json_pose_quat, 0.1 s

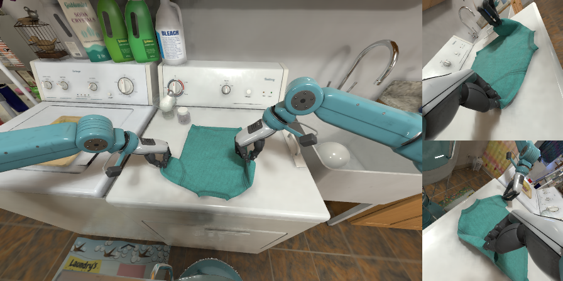R 431 -88 997, -1 -15 -99, 4 99 -15, 0, tips 15 37 126, 22 49 125, 7 50 126. L 423 201 937, 0 0 -100, -64 77 0, 0, tips 13 -42 125, 22 -50 125, 6 -49 124. Base. Camera 152 7 1354, 69 6 -72, 8 -100 0
{"right": {"position": [0.431, -0.088, 0.997], "rotation": [0.004, -0.018, -0.997, 0.074], "gripper": 0.000, "thumb": [0.015, 0.037, 0.126], "index": [0.022, 0.049, 0.125], "middle": [0.007, 0.050, 0.126]}, "left": {"position": [0.423, 0.201, 0.937], "rotation": [0.003, -0.342, 0.940, 0.001], "gripper": 0.000, "thumb": [0.013, -0.042, 0.125], "index": [0.022, -0.050, 0.125], "middle": [0.006, -0.049, 0.124]}, "base": [0.000, 0.000, 0.000]}

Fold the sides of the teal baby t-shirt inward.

{"right": {"position": [0.431, -0.065, 1.001], "rotation": [0.001, -0.018, -0.994, 0.105], "thumb": [0.020, 0.075, 0.107], "index": [0.018, 0.026, 0.114], "middle": [0.005, 0.038, 0.119]}, "left": {"thumb": [0.020, -0.076, 0.107], "index": [0.018, -0.026, 0.114], "middle": [0.005, -0.039, 0.119]}}
